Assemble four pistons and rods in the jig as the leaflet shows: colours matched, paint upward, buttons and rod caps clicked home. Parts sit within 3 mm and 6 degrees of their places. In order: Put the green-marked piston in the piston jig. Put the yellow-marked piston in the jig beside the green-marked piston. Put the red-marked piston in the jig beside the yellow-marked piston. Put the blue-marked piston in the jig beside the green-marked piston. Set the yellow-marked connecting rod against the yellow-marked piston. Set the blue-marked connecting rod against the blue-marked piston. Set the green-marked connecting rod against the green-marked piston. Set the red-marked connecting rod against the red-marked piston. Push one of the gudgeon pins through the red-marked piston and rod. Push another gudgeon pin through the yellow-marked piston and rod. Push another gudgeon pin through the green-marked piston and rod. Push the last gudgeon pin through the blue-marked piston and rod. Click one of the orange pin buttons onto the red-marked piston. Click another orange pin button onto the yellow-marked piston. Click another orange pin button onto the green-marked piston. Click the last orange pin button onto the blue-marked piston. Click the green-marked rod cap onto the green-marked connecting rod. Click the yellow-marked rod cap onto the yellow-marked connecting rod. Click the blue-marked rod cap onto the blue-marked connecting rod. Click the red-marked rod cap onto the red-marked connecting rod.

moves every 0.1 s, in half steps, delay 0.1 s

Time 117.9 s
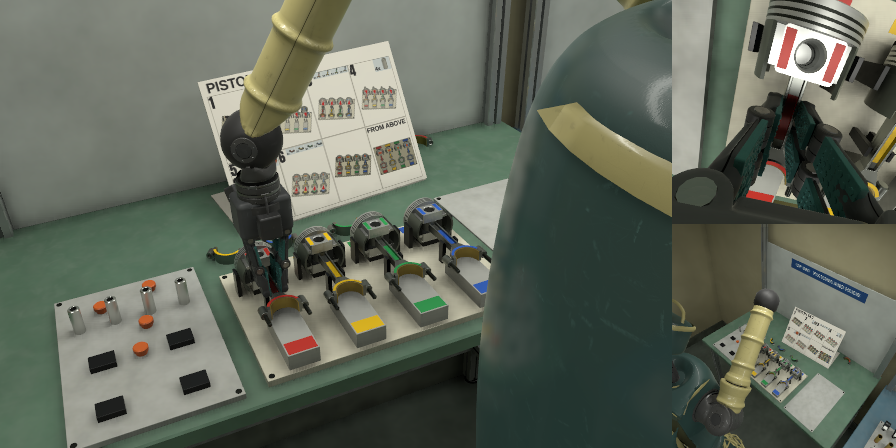C532 R467653460502600496592500539015e531495453

R500498500500500500515
hold
hold
hold
hold
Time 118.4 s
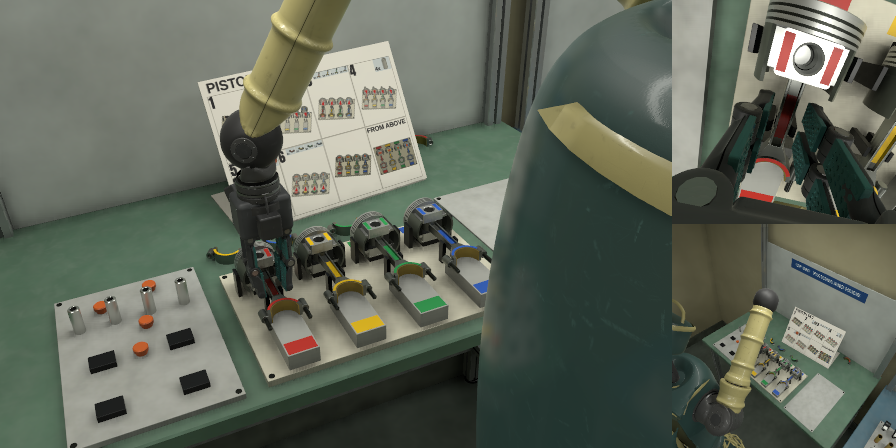C532 R467653460502600496592500539030e531494452

hold
R500484500
R498464499
R485444497e526472496
R466438494500500500506
R430454492
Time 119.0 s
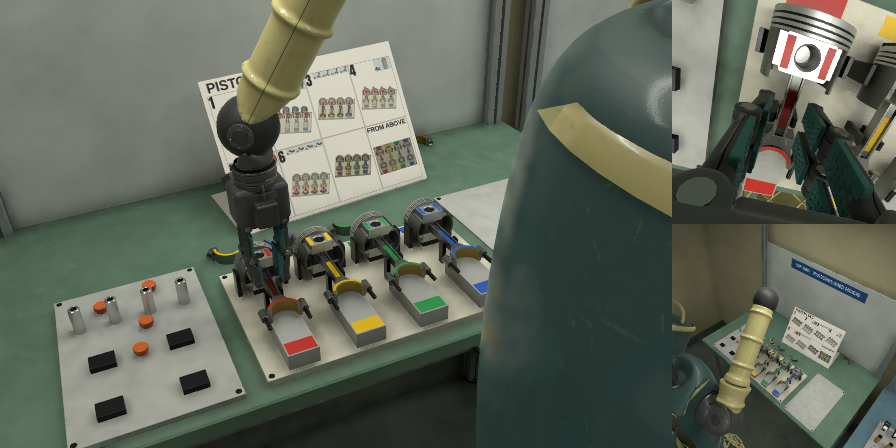C532 R466646460501600496592500539030e534491451

R402482484500500500500
R389502483502500500500
R387506484502500501500e438548480
R390506485e441552483
R392506487e440554479
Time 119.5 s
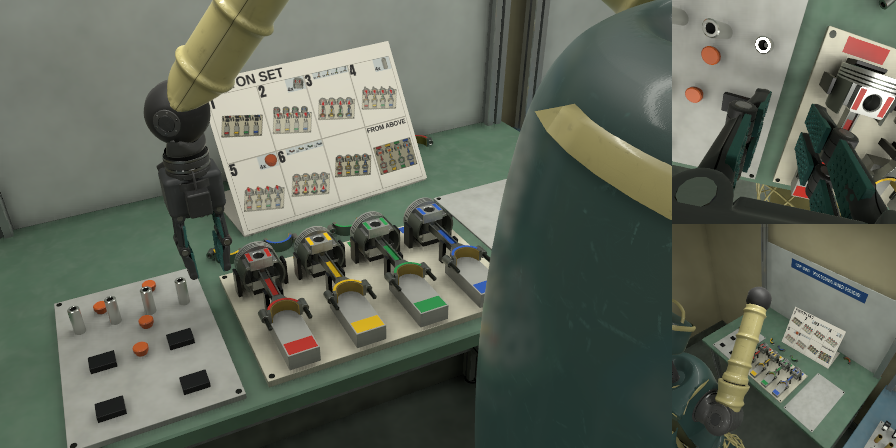C532 R441641457502600497592500539036e523497446

R390508485502500501500e440560479
R389510481e451574499
R389510483503500503500e458586514
R394510486503500503500e460592514
R401512489e458596506
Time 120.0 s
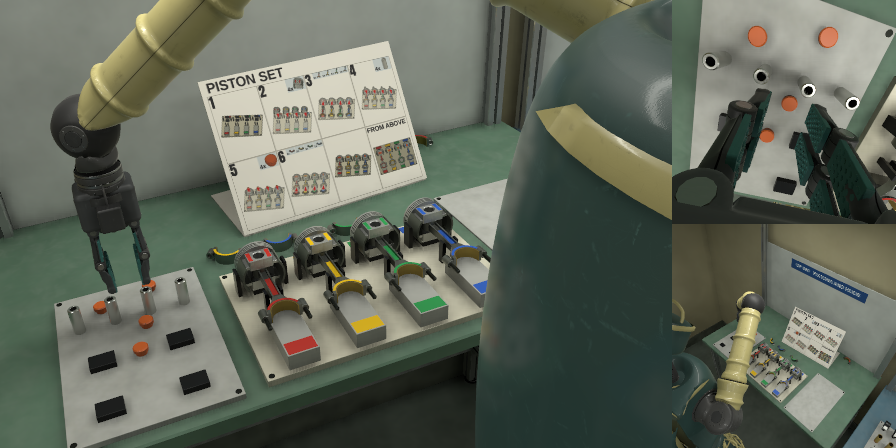C532 R411642453501600498592499539036e509516445

R408518487503500503500e461596501
R436522491e471576501
R466522496e482550500
R488512501e493526506
hold
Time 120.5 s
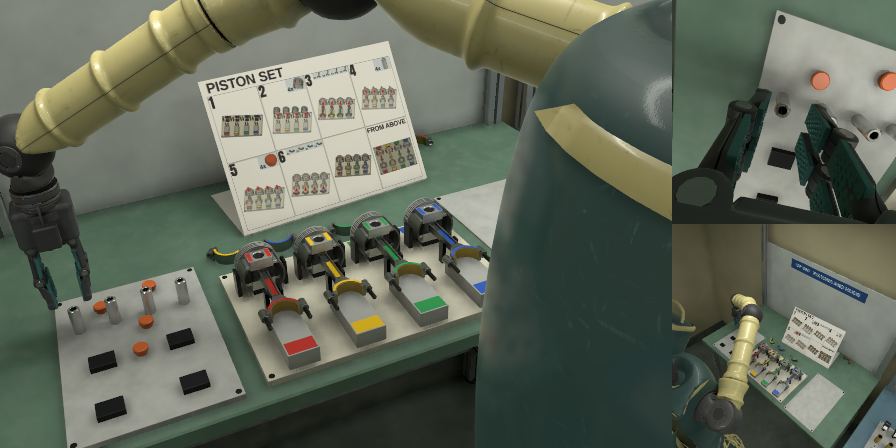C532 R391647451501600500592499538036e500537445

hold
R500500498
R500502500
R502510500
R502518500
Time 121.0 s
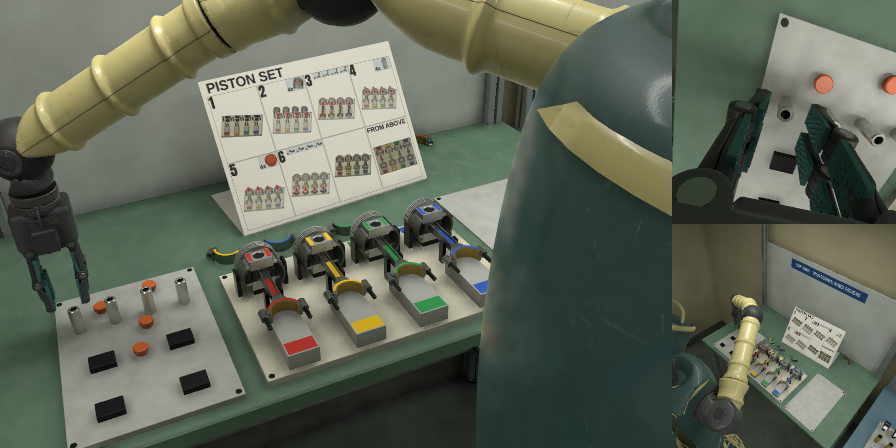C532 R391648451500600500592500539036e500538446

R501524498
R502526500
R502524500
R500518500
R500508500
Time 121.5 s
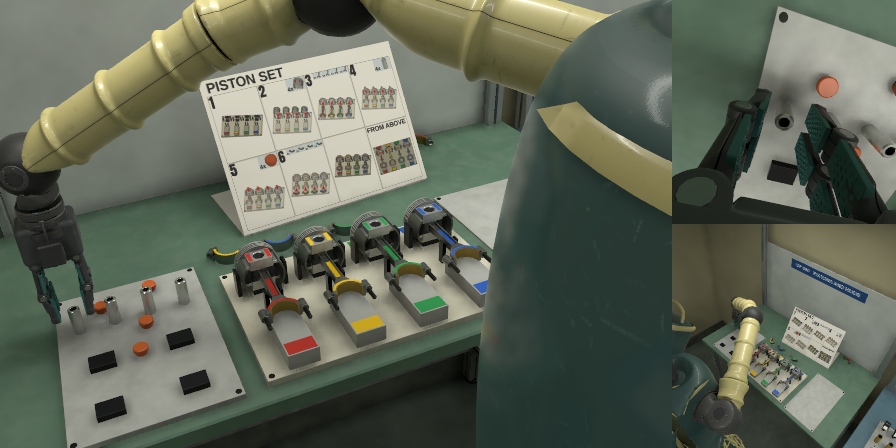C532 R391654451500600500592500539036e499542446

hold
R500498500502498500464
hold
R500500498500500500500
hold
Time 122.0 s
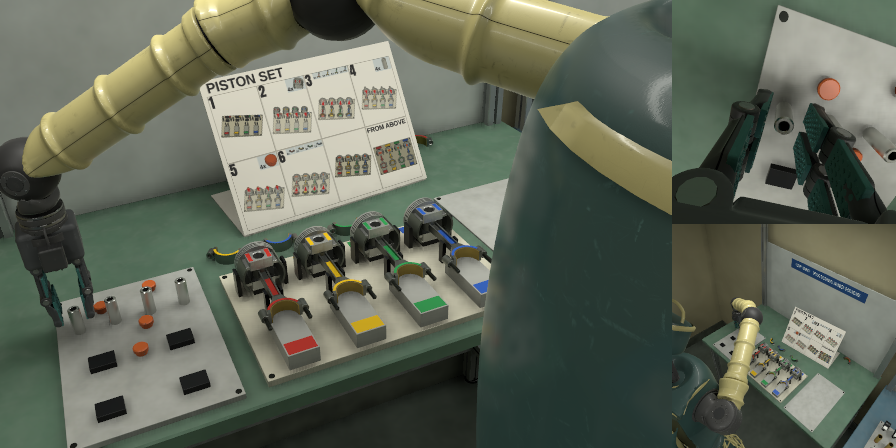C532 R391655451500600501592500539024e498542445

hold
hold
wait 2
R500482500
R502462500
R509436502
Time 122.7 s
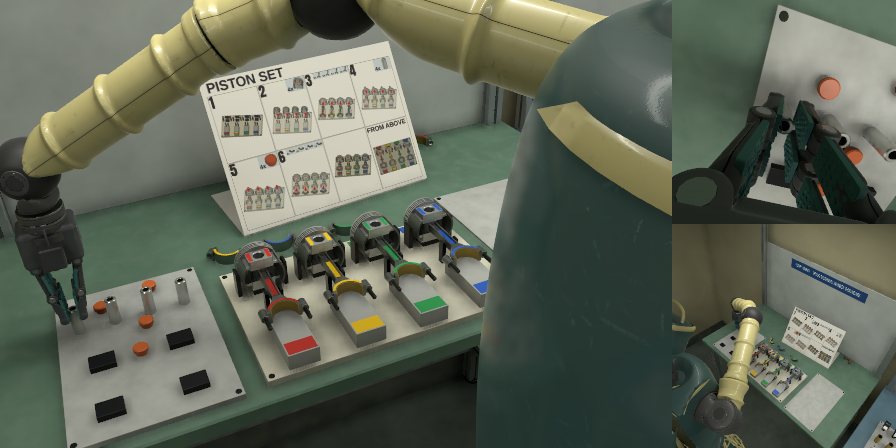C532 R391654451500600500592500539013e498541445

R522422507e530440515
R554430520e550428536
R585454531e567422548
R601472538e574426550
R607482536e575436548
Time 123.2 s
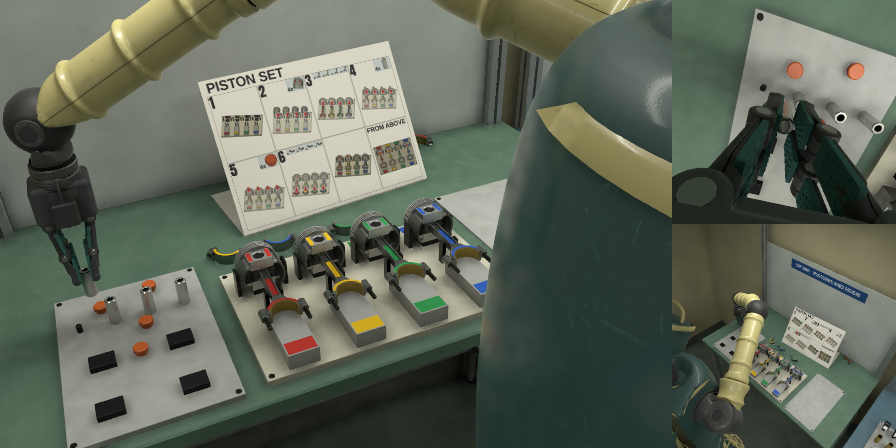C532 R402638454499600501592500539013e509524451

R607486536e577442546
R607486536e578446543
R608486538
R608488538
R607488536e580458534
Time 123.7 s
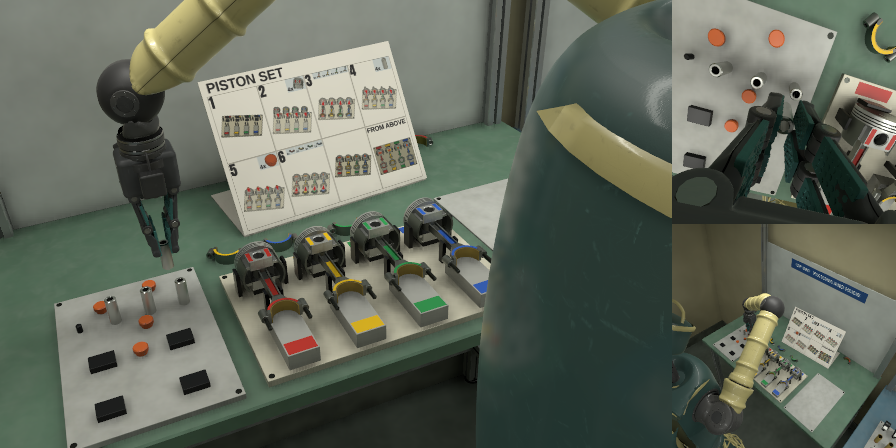C532 R430633464499600501592501539013e530508462

R605490535e583464536
R599498536498500499500
R589508530
R560518521
R529524510
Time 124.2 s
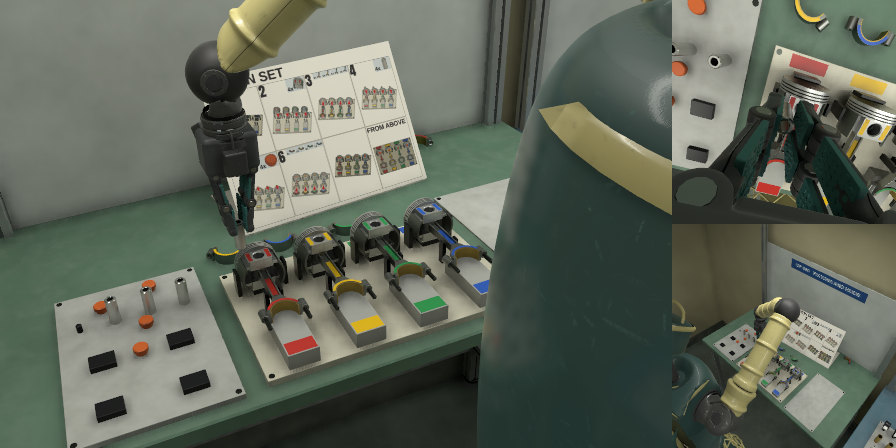C532 R457632473499600500592501539013e550498470

R509518502
hold
hold
hold
R500502500
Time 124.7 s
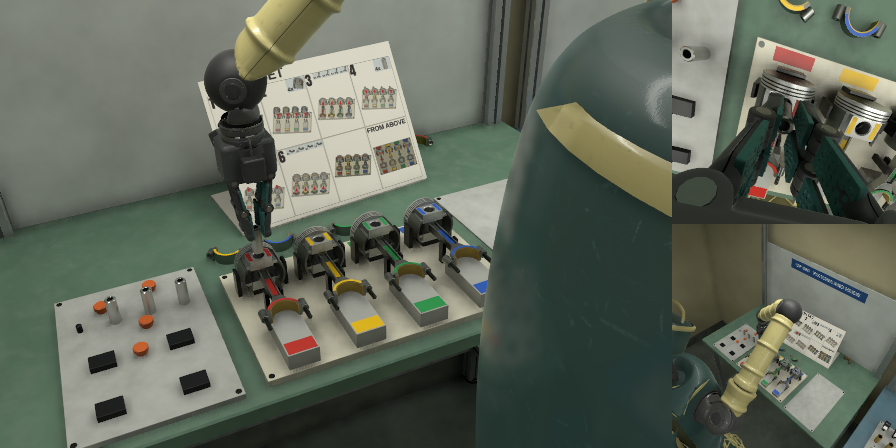C532 R461636474500600500592500539013e551499471

R498506500501502498500
R498510499
R498510499
R500510498
R502508500e501508506
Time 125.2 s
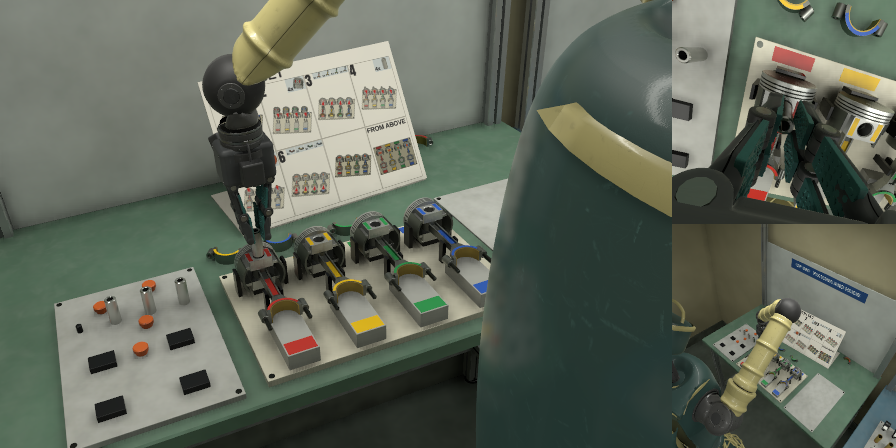C532 R461638474501600500592499538013e549499471

R502510500
R500510500
R500510500
R500508500
R500510500
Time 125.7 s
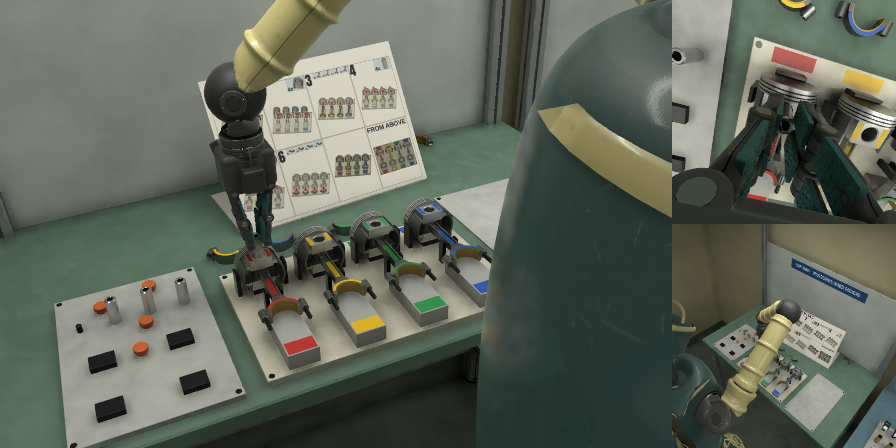C532 R461640474501600500592499538013e549501472

R500510498
R501510498
R502510500
R500510500
R500510500
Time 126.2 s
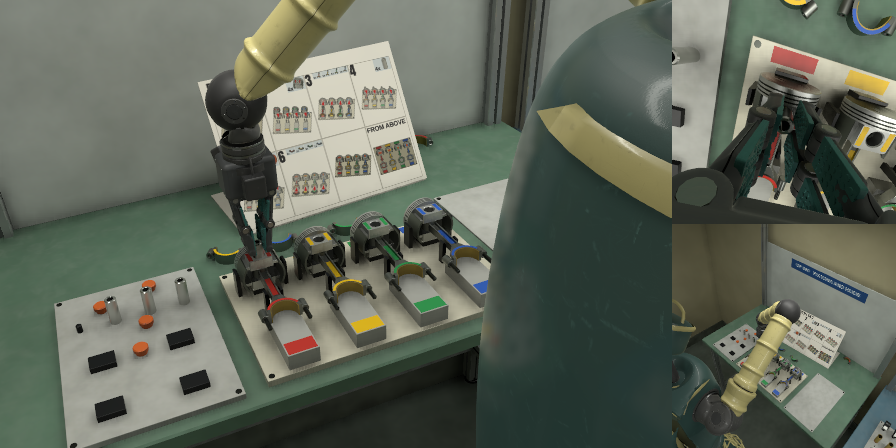C532 R461643474500600500592499538013e547502472

R500506500
hold
hold
R500500500500500500515
hold
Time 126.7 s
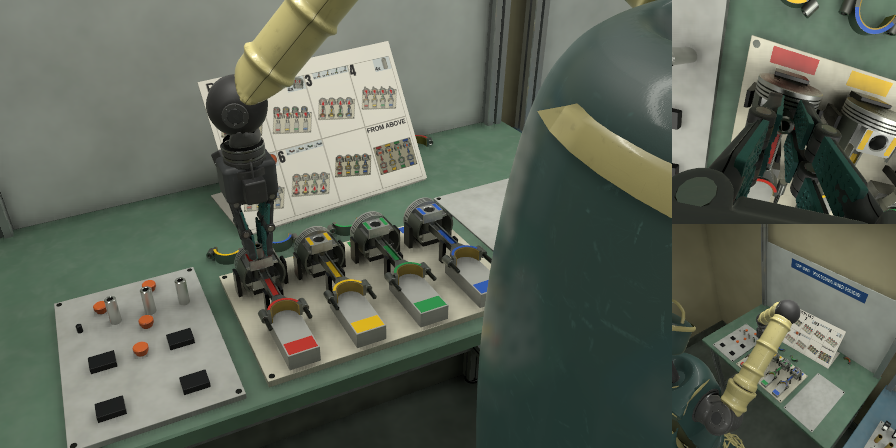C532 R461645474501600500592499538013e547503472

hold
R500498498
hold
hold
hold
R498484499
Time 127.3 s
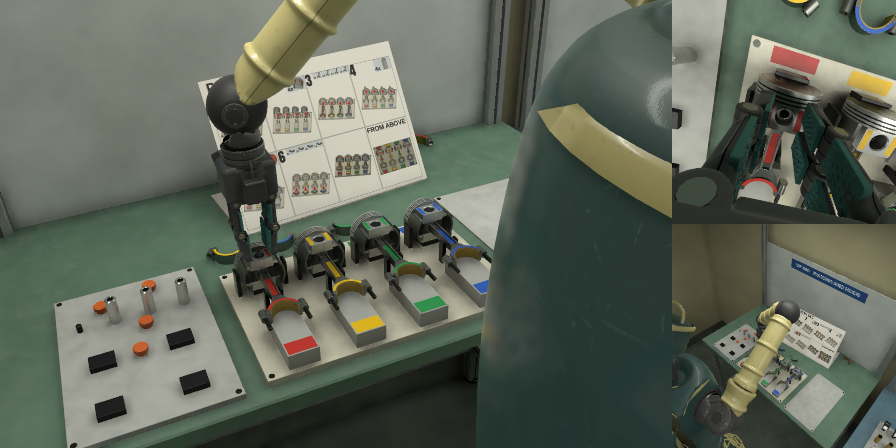C532 R461645474501600500592499538028e547503472

R489468496500500500508
R457468485e486498491
R426480474500500500500e457516483
R402498468e435530476
R393508466e425540470
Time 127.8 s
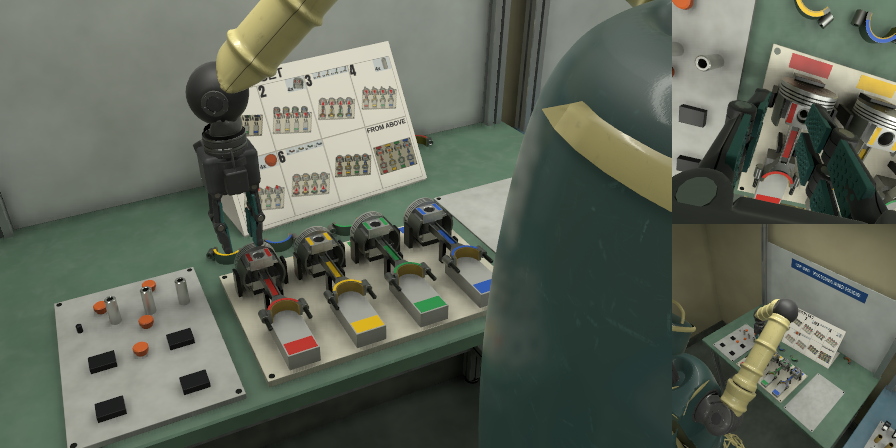C532 R452639471500600500592500538037e543503470

R393510464e423546469
R395510465e424548467
R393512464e426552464
R393516464e425558460
R399518466e431558461
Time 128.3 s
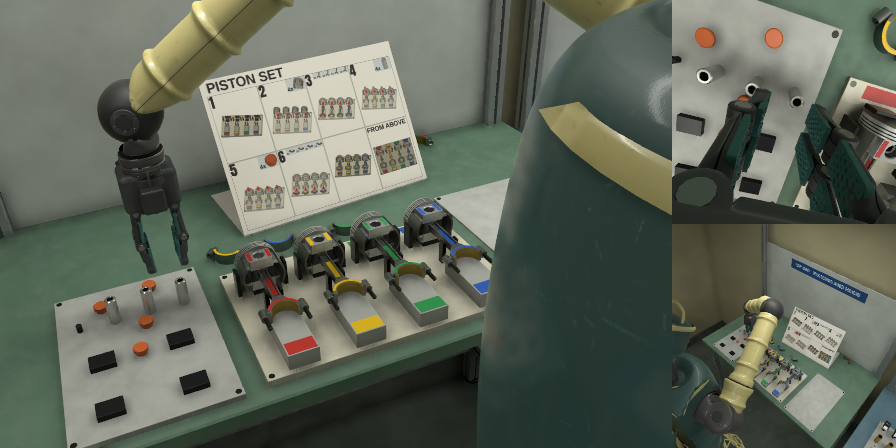C532 R424641462501600500592499538036e522516461

R411522472
R440524479
R467524489
R487514497501500504500
hold
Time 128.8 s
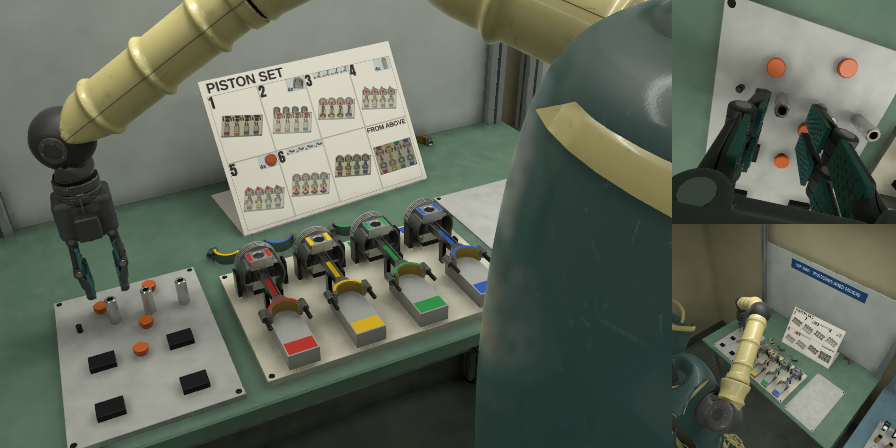C532 R404647456501600500592499538036e508530453

R500498500
hold
R500502500
R502508501
R504516501500498500500
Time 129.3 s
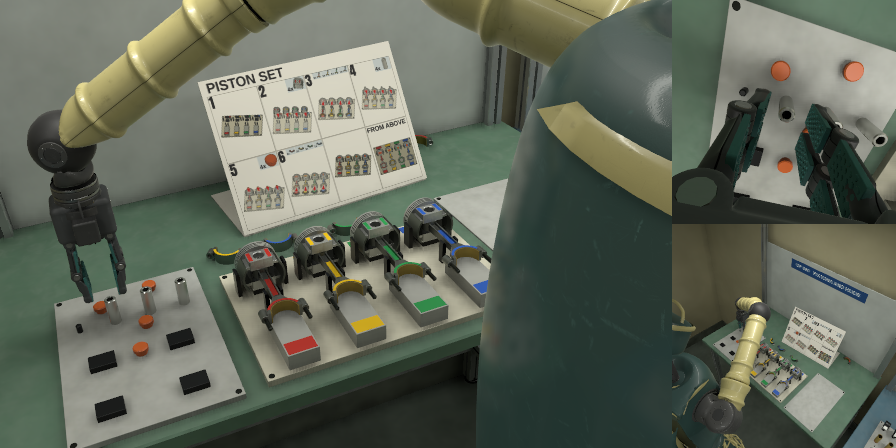C532 R403648456500600500592500538036e508530453

R504524499
R502526500
R500522500
R500516500
R501508498
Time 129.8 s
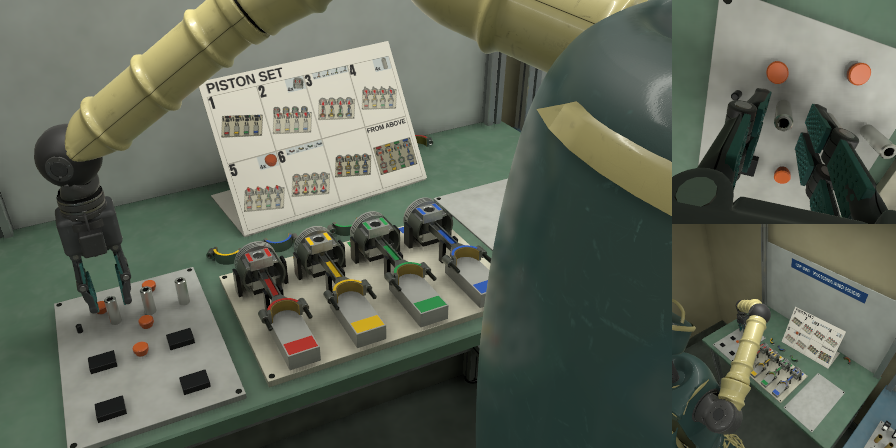C532 R404653456500600500592500539037e507533453

hold
R500500500
R500500500500500500464
hold
hold
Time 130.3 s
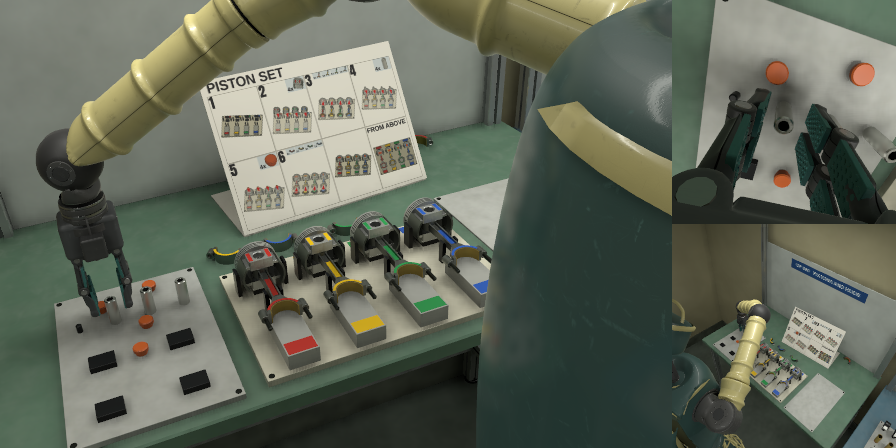C532 R404655456500600500592500539036e506534453

hold
hold
hold
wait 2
R500484500e505494503
R500464500e509482504
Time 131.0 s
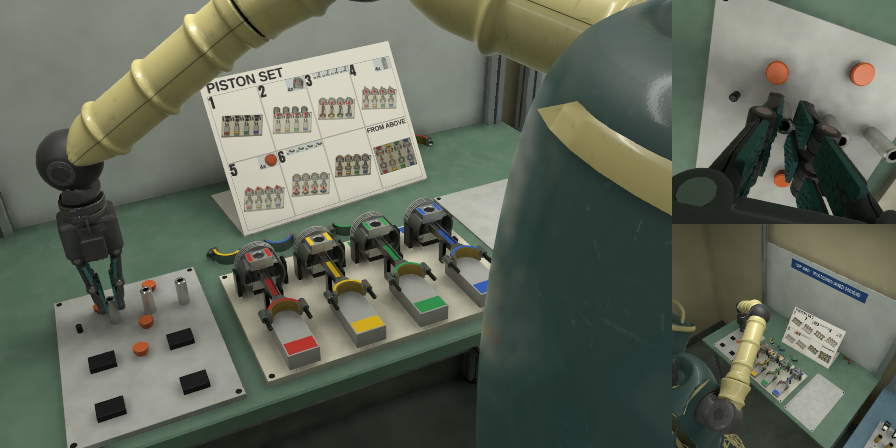C532 R404655456500600500592500539013e506534453

R500438500e515464501
R504418501e520450499
R520412508e534438506
R544422514e547434518
R572450526e560436529
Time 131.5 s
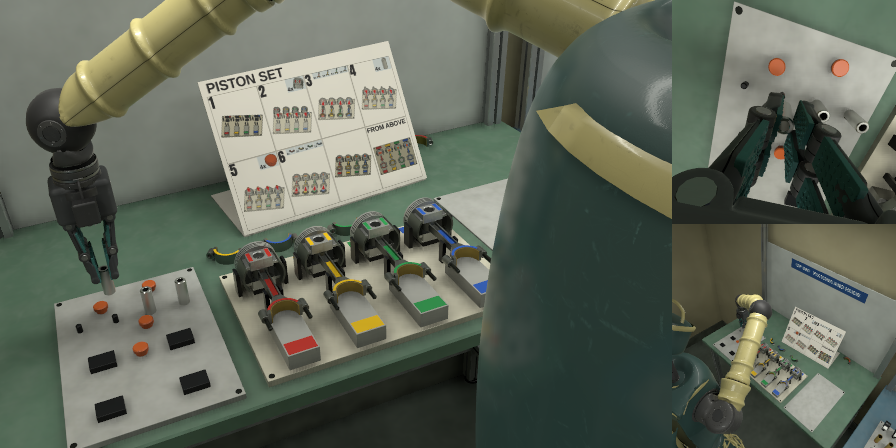C532 R406638457500600500592500539013e512523454

R590476534e569446539
R601492538e574454544
R601496538e573456538
R601498536e572460534
R603500535e573464532
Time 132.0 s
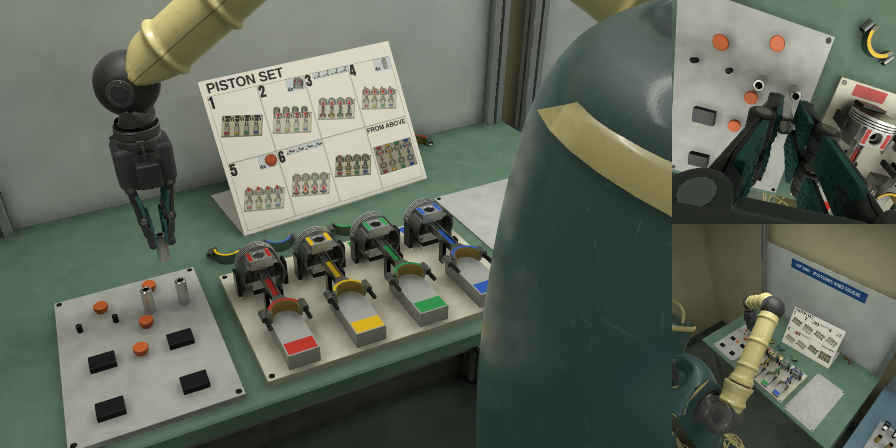C532 R429631465499600500592501539013e530508463

R601498536e573468532
R601498538e575470530
R601498538e576472527
R601498536e576474525
R601498536e575476523
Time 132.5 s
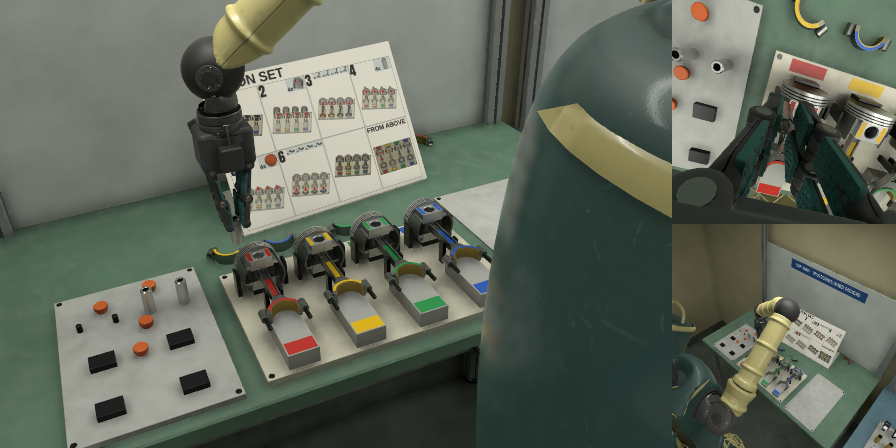C532 R456631474499600500592501539013e551498471

R599500534500502498500e575480521
R592508532e569488521
R581516528500500498500e556494518
R554522518e532502513
R527524510e510508508
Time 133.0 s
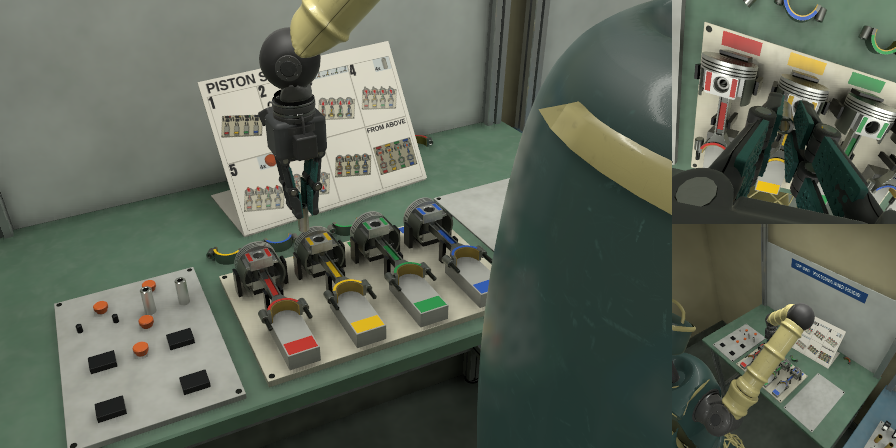C532 R481632483499600500592501539013e570494476

R507514503e497506503
R500504500
hold
hold
R500502500
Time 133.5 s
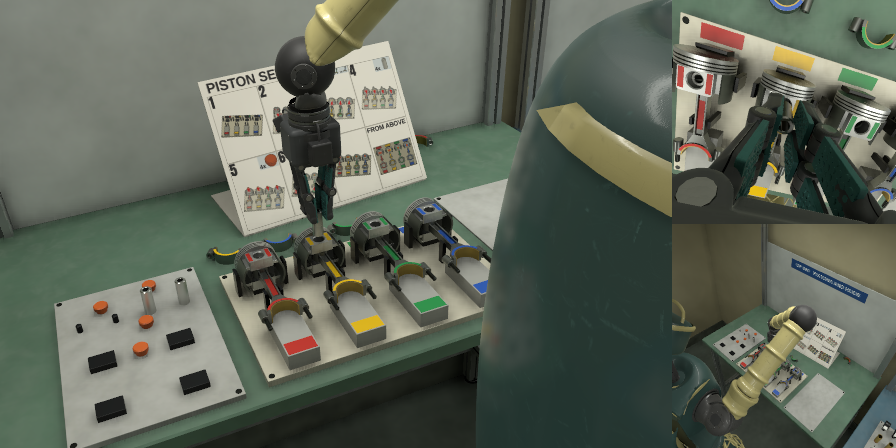C532 R485635484500600500592500539013e571495477

R500506500
R500510498
R500510498
R500510500
R500508500
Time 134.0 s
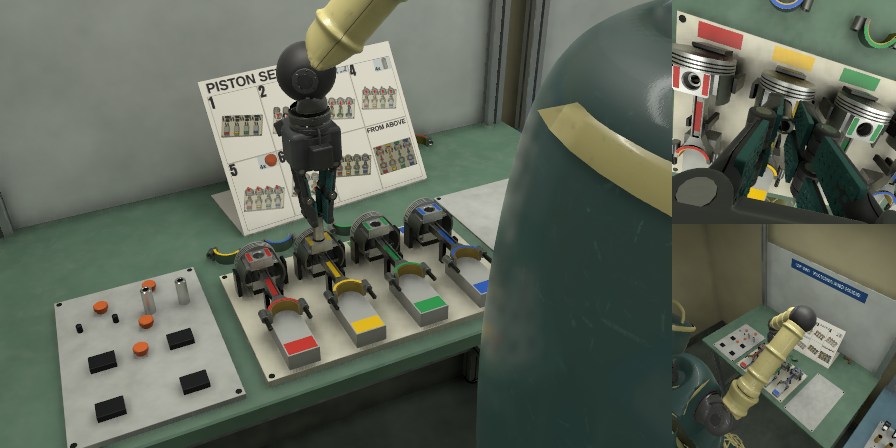C532 R485637484500600500592500539013e570495478

R500510500
R500512500
R500510500
R500510500
R500510498
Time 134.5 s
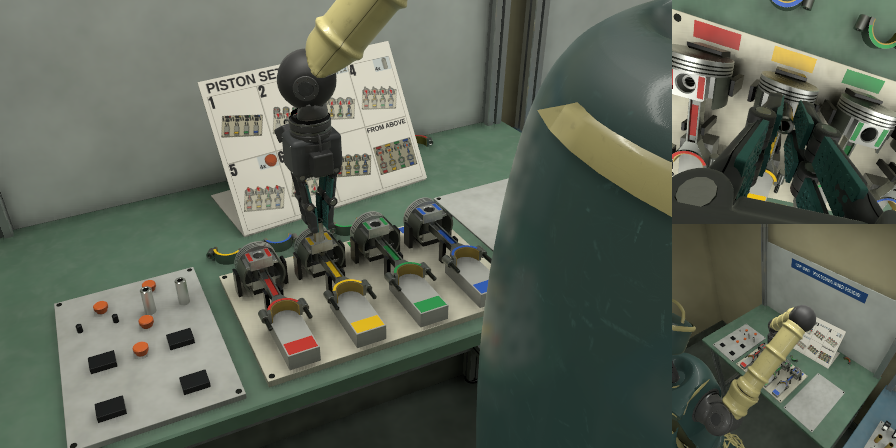C532 R485640484500600500592500539013e569497478

R500510498
R500510500
R500510500
R500510500e497508505
R500510500e499506504
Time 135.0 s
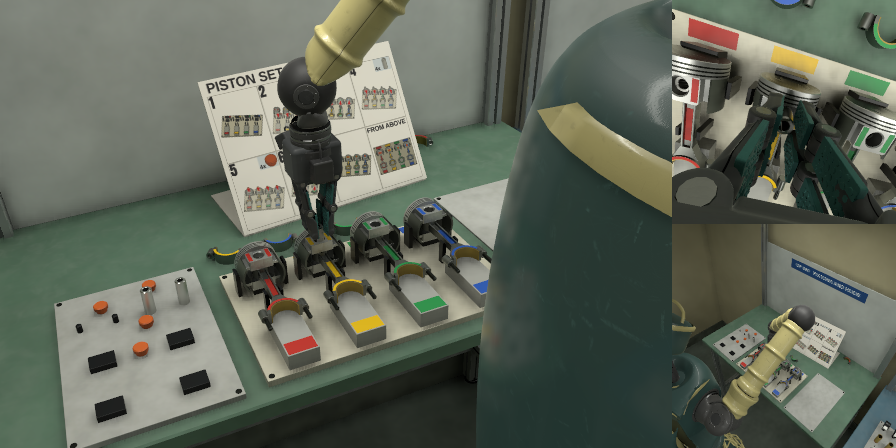C532 R485643484500600500592500539013e567498478

R500506500e499504502
hold
hold
R500500500502500500515
hold
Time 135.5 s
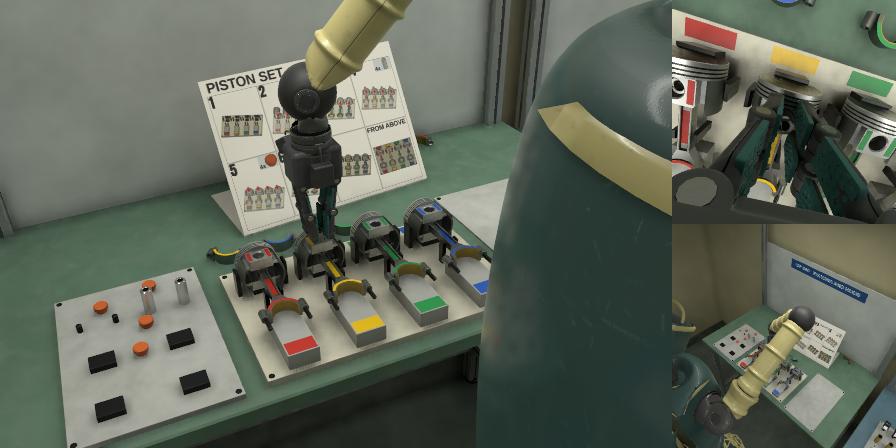C532 R485645484500600500592500539013e567499479

R500500498500500500500
hold
hold
hold
hold
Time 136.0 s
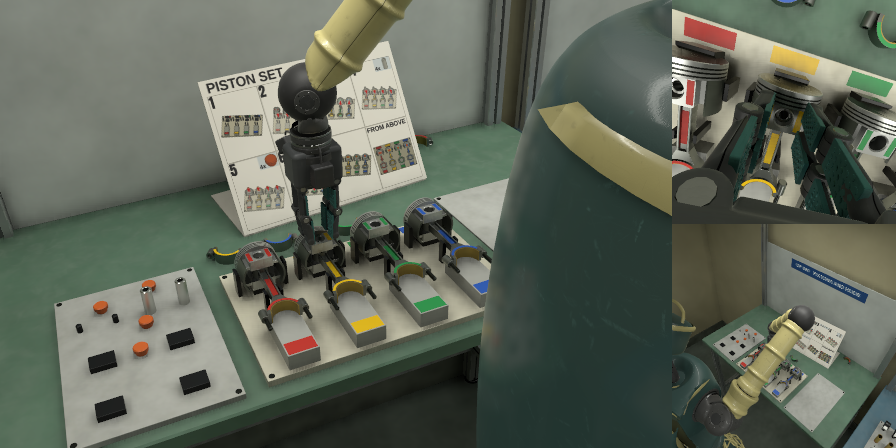C532 R485645484500600500592500539028e566499479

R500484500
R493472497500500500508
R469468489e494492491
R439474477e469502489
R417486470e445510484
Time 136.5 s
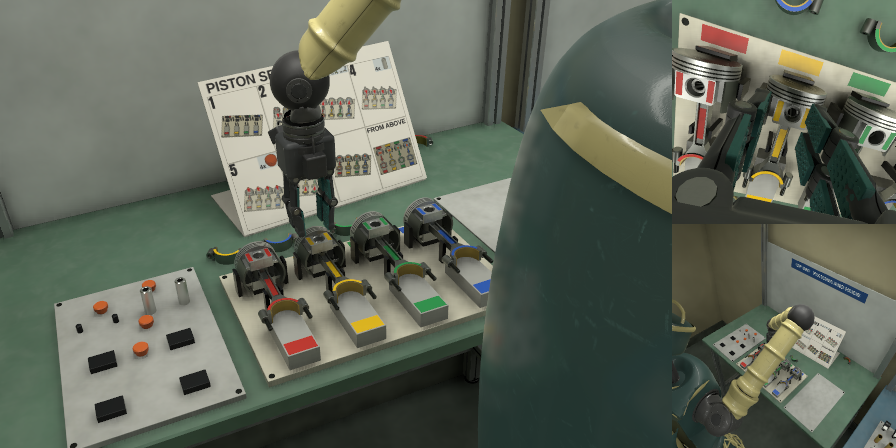C532 R481639483500600500592500539037e566497477

R406498467e429518480
R403504465e425526479
R403506465e427528478
R406506467e429530478
R406508467e430532475
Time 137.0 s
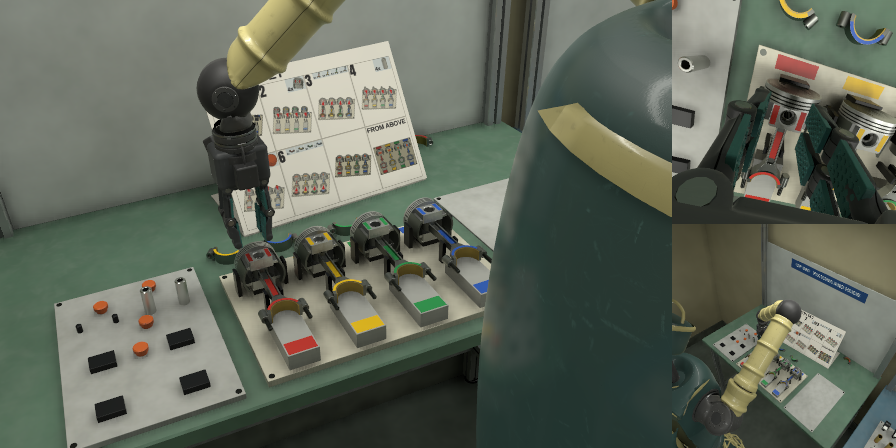C532 R456639474501600500592499539036e548503472

R404506467e430534473
R403506465e432536473
R404508467e431540471
R408512466e435542468
R416518468e439544469
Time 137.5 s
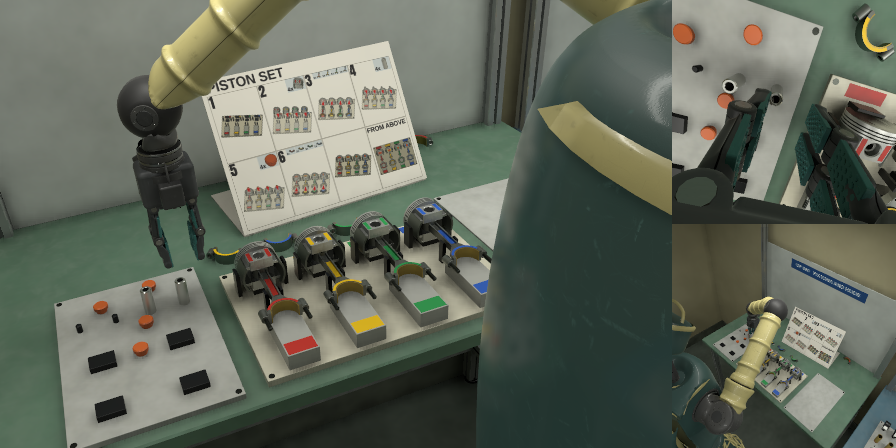C532 R430641466501600500592499539036e529513465

R428524474e446544472
R455526484e465534484
R478524493
R494514499
hold
